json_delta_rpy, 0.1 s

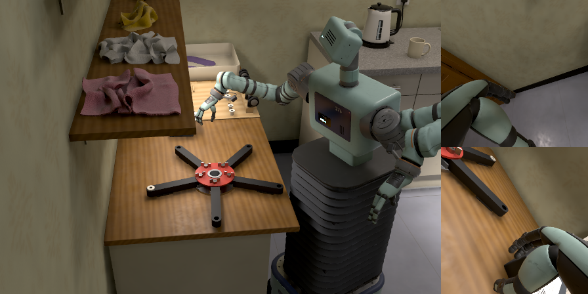R 322 -547 84, 4 -4 -100, 100 -5 4, 42, tips 13 12 104, 20 67 105, 5 67 105. L 360 469 312, 0 0 -100, -98 -18 0, 81, tips 13 10 103, 18 -89 104, 3 -90 105. Base. Camera 1225 1076 1123, -44 -72 -54, -86 52 0

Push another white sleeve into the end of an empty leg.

{"right": {"position": {"x": -21.9, "y": -15.2, "z": 0.0}, "rotation": {"roll": 0.1, "pitch": 0.2, "yaw": 1.1}}}
